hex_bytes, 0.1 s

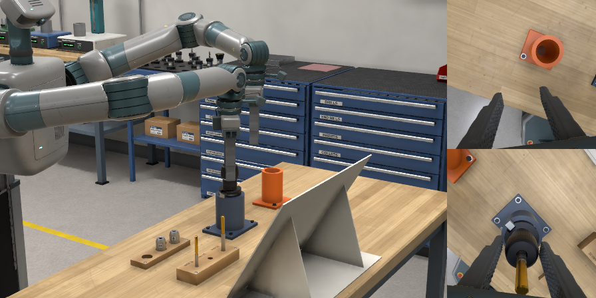R 11 627 1923, 0 100 0, 6 0 -100, 57. L 88 604 2192, 0 100 0, -10 0 -99, 58. Camera 792, 0 28 96, 100 1 0

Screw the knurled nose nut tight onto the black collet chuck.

8008008008008008008D08008008008008008008C5
